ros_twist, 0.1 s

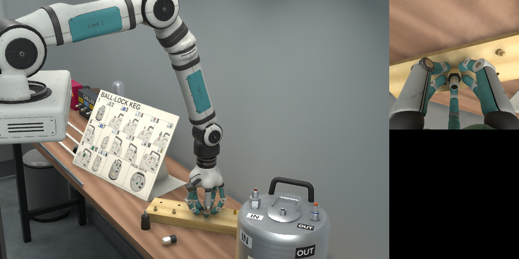R 541 199 47, 0 0 -100, 6 100 0, 36, tips 0 -26 146, 25 -8 146, 15 21 146, -15 21 147, -24 -8 147. Base. Camera 252 -1190 859, 17 92 -36, 99 -17 2

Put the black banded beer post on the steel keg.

twist: {linear: {x: 0.000, y: 0.000, z: 0.000}, angular: {x: 0.00, y: 0.00, z: 0.00}}
gripper: {position: 0.026}
thumb: {thumb_x: 0.000, thumb_y: 0.036, thumb_z: 0.000}
index: {index_x: -0.036, index_y: 0.010, index_z: 0.000}
middle: {middle_x: -0.010, middle_y: -0.015, middle_z: 0.000}
ring: {ring_x: 0.010, ring_y: -0.015, ring_z: 0.000}
little: {little_x: 0.015, little_y: 0.005, little_z: 0.000}
cmd_vel: {linear: {x: 0.000, y: 0.000}, angular: {z: 0.00}}
